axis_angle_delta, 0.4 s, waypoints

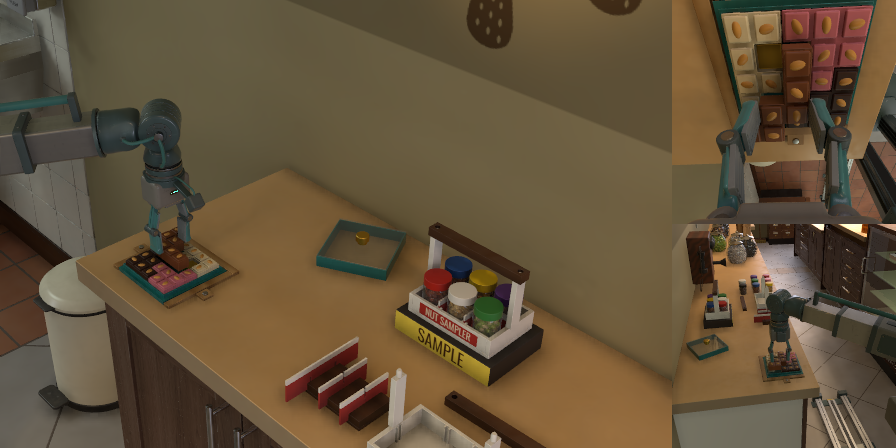R 454 500 58, 0 0 -100, -2 -100 0, 47. Base. Camera 1672 -304 1023, -59 60 -54, 70 71 2

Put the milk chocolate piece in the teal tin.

position: 0.0 0.0 -1.1; gripper: 4.1
